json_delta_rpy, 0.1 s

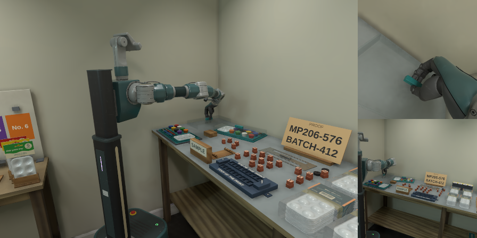R 720 -204 49, 0 0 -100, 49 87 0, 11, tips 16 35 124, 24 60 125, 6 60 125, -10 40 66, -21 39 59. Base. Camera -798 -968 488, 79 55 -25, 56 -83 -4

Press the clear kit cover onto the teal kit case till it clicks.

{"arm": {"grip": 0.00, "thumb": {"thumb_x": 1.1, "thumb_y": 2.6, "thumb_z": -1.6}, "index": {"index_x": -0.1, "index_y": -1.1, "index_z": -0.5}, "middle": {"middle_x": -0.9, "middle_y": -1.6, "middle_z": -0.3}}}
